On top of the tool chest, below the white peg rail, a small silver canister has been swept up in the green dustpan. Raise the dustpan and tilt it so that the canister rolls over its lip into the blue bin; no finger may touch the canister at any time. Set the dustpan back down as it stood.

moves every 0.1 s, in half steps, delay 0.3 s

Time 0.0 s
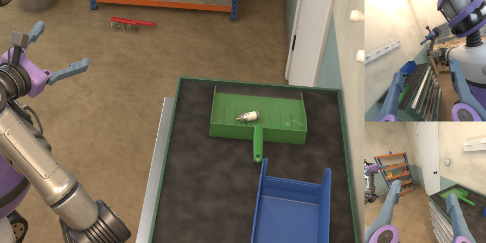C543 R441673493552507585577539450100e461728422 L409671601526507404404513475100e360739656

hold
R507504502498500501500
R516508504496498499493
R534518509489498499500
R555528515485496498494
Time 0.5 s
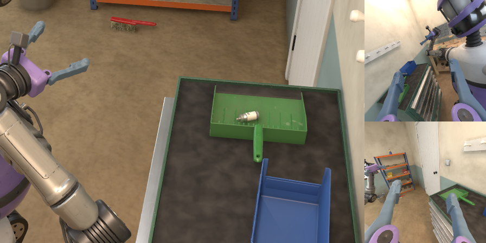C543 R442673493552507585577539449100e461729422 L409671601526507404404513475100e359739656

R573538520480494498500
R586544522477494499493
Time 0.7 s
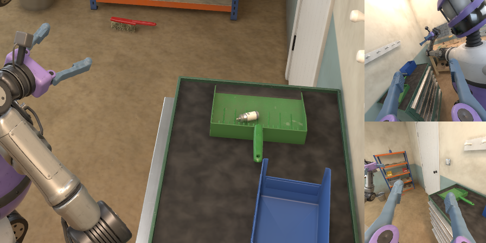C543 R445675494551510585578536449093e461732423 L409671601526507404404513475100e359739656

R589548525472494498500
R588550528472494498494
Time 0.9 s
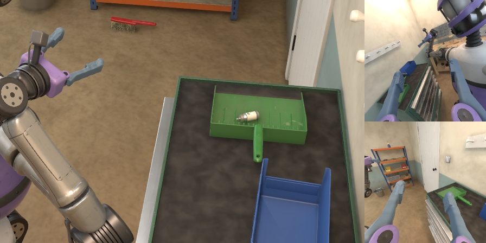C543 R453679496549516586579532448087e462738425 L409671601526507404404513475100e360739656

R586552530470494497500
R586554535468494497493
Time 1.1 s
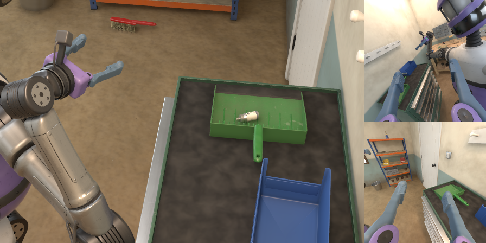C543 R463684499547525585581526448080e461742427 L409671601526507404404513475100e360739656

R582556538468494497500
R579556541467494495493e491464476
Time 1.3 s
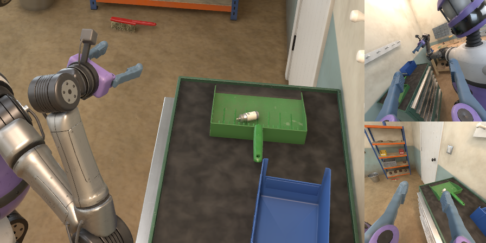C543 R473690502545534583583519447074e460744427 L409671601526507404404513475100e360739656

R573556543465492496500e497444476
R568556544465492496494e502428480
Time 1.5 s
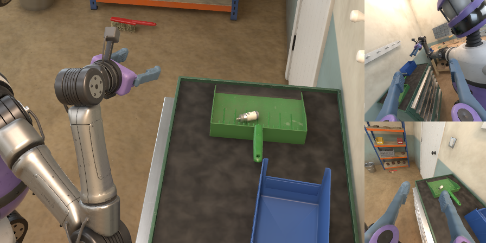C543 R482696507543543579584512448067e460743425 L409671601526507404404513475100e359739656

R562554546465494496500
R556554548465494496494
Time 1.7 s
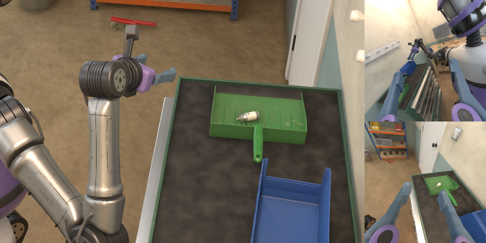C543 R490702511541553574586504450060e459737423 L409671601526507404404513475100e359739656

R552554549465492496500
R547552551466492498495
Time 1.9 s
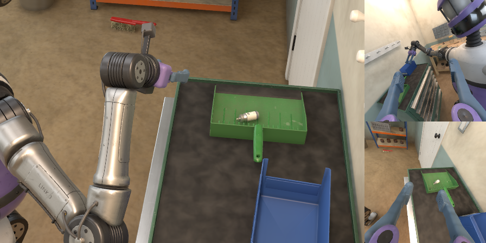C543 R497709516539562568588497452054e459727421 L409671601526507404404513475100e359739656

R542550550465492496500
R539552553465492496495
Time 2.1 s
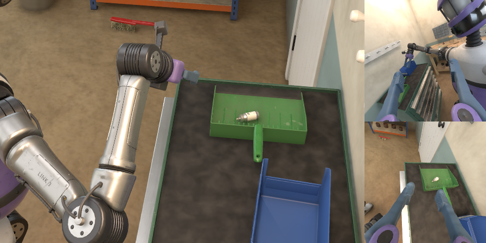C543 R502715522538570560589489456048e460713421 L409671601526507404404513475100e359739656

R539552553468492497500e526392586
R540552555468492497494e532416599
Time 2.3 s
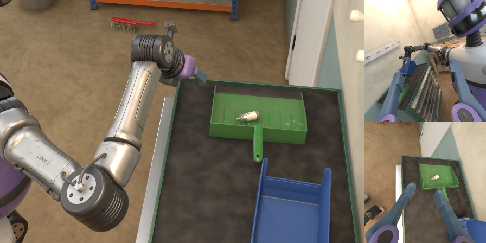C543 R507721527537577551590483461043e461697425 L409671601526507404404513475100e360739656

R539554553467490495500
R537558552467490495500
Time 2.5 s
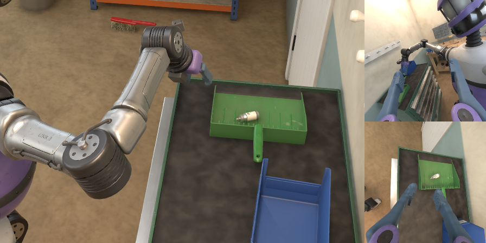C543 R511727533536583542591477466038e464684434 L409671601526507404404513475100e360739656

R530570543474494497500
R519580530485496498500
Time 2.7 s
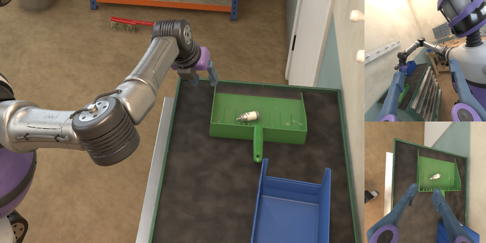C543 R516733538536588532592472473032e468677446 L409671601526507404404513475100e360739656

R511572515491498498500
R504550507
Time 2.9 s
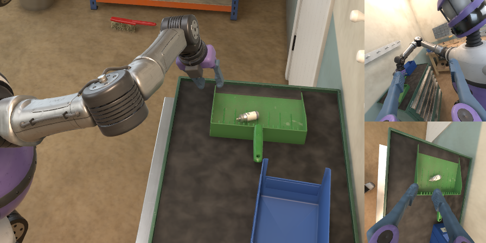C543 R519741543536590523593469479032e471674457 L409671601526507404404513475100e360739656

R501524502
R498508501
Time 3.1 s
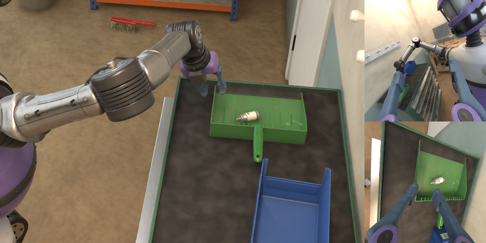C543 R521749545536591520593468481032e473674463 L409671601526507404404513475100e359739656

hold
hold
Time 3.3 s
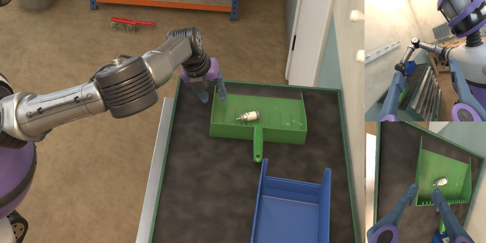C543 R521752545536591520593467481032e474675464 L409671601526507404404513475100e359739656

R500502500
R500508500
